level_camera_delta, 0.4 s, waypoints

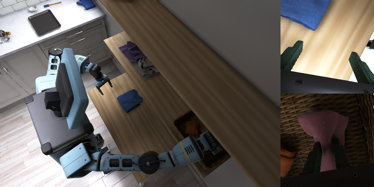R 369 1022 258, 23 96 13, 49 0 -87, 23. L -294 1282 779, 29 92 -27, -68 0 -73, 90. Base. Camera 2236, -1 87 50, 100 1 0

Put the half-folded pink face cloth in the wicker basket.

R497501504499500501511 L500500500501500501500 B500500500
